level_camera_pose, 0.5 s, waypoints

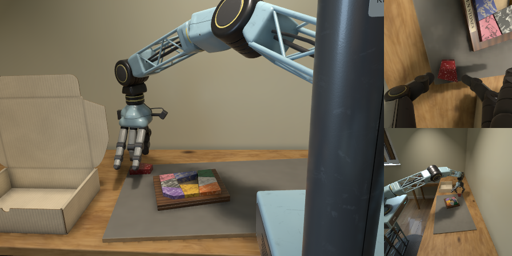R -195 467 1104, 0 100 -1, -21 -1 -98, 62, tips 0 -44 176, 30 124 157, 0 41 178, -30 123 159. Base. Camera 544, -2 33 94, 100 5 0
R451617526500600499479499402062t500500500i500500500m500500500r500500500 B500500500

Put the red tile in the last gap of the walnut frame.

R452625526500600498480498402054t500503500m500496500r500501499
